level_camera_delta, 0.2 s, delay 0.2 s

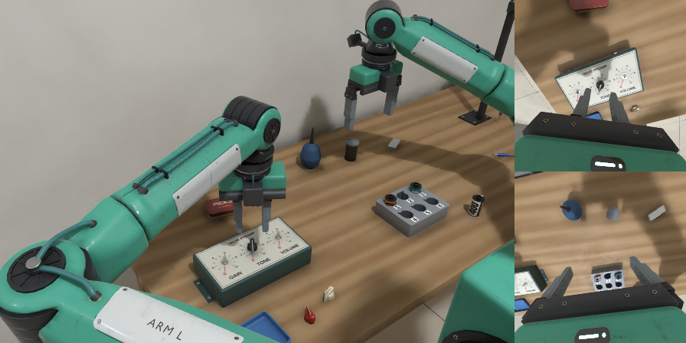R 248 496 928, 0 100 0, 83 0 56, 110. L -8 565 647, 0 100 0, 100 0 6, 36. Camera 673, 0 57 82, 100 0 0

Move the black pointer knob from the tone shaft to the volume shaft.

R500500500500500500500 L499528500
